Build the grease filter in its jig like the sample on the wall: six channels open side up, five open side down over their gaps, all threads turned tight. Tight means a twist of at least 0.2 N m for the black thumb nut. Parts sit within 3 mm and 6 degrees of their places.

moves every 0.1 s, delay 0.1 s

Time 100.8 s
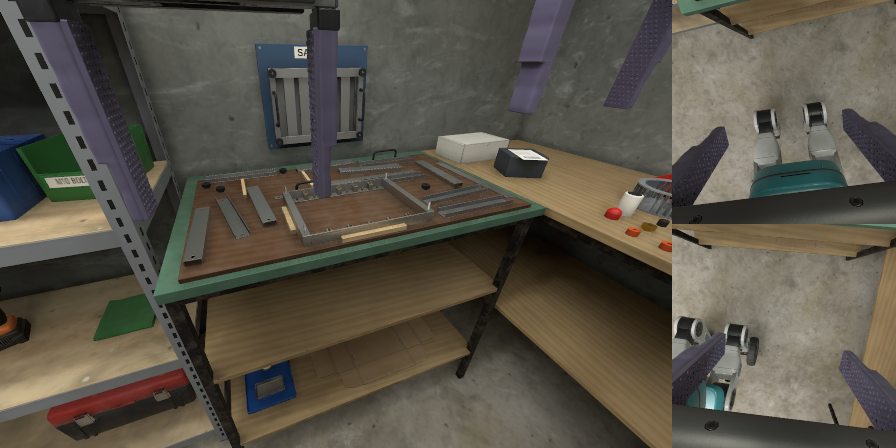C531 R564511328500600500596500527128e593479268 L480525300500600500596500527128e429479249

hold
R500498500 L500498500
R500494500e500494500 L500494500e500494500
R500488500e501487500 L500488500e500487500
R500482500e501481500 L500482500e500481500
R500477500e499479500 L500477500e501479500
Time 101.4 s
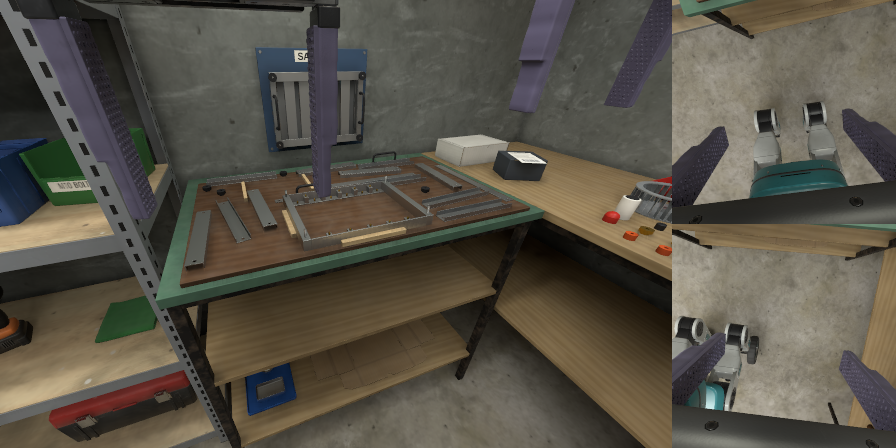C531 R564511328500600500596500527128e593480269 L480525300500600500596500527128e429480249

R500474500e497478501 L500474500e502479500
R500476500e497479501 L500476500e501480500
R500479500e499479500 L500479500e500480500
R500480500e500479500 L500480500e500480500
R500481500e501480500 L500481500e499480500
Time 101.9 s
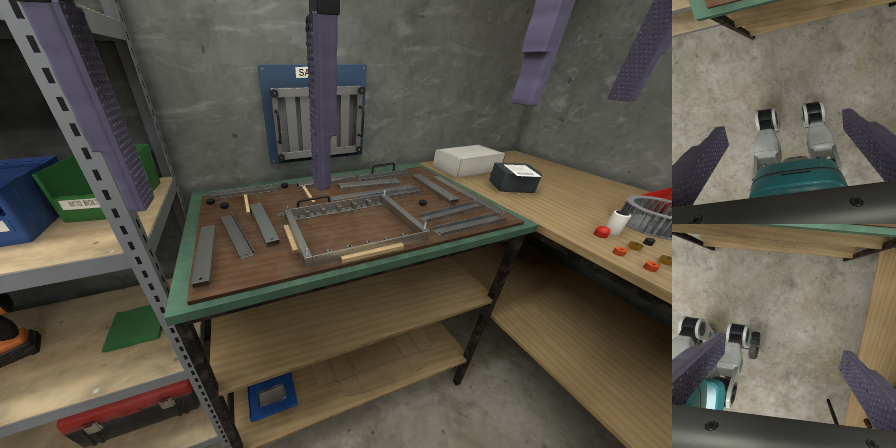C531 R564510328500600500596500527128e592480269 L480523300500600500596500527128e430480249

R500481500e501480500 L500481500e500480500
R500480500e500480500 L500481500e500480500
R500480500e500480500 L500480500e500480500
R500481500e501480500 L500480500e500480500
R500480500e500480500 L500480500e500480500
